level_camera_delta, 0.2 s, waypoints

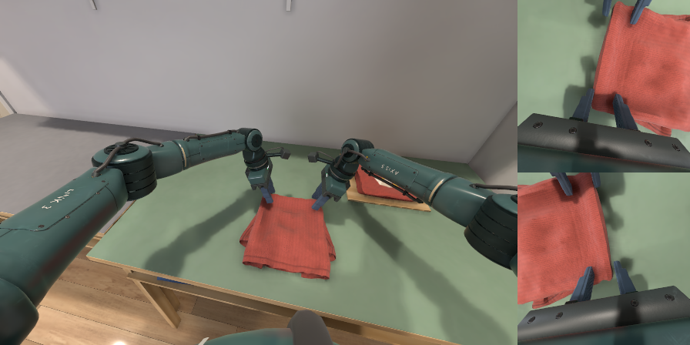R 183 490 460, -32 94 7, 20 0 98, 36. L 38 487 486, 32 95 -6, -19 0 -98, 36. Base. Head 11 39. Camera 534, 0 63 78, 100 0 0

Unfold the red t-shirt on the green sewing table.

R504485494500500500500 L494485496500500500500 B499500500 E500501
